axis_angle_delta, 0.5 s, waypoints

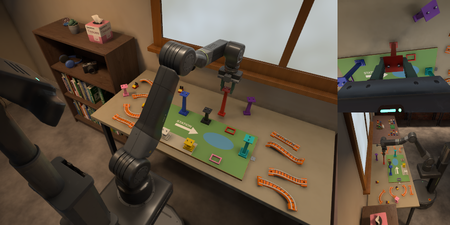R 689 -154 1014, 0 0 -100, -4 -100 0, 42. Base. Camera -216 -359 1706, 61 39 -70, 52 -86 -2

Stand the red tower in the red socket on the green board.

position: -7.1 -7.1 1.8; rotation: 0.36 0.60 -0.71 0.2; gripper: 3.2
base: 0.0 0.0 0.0
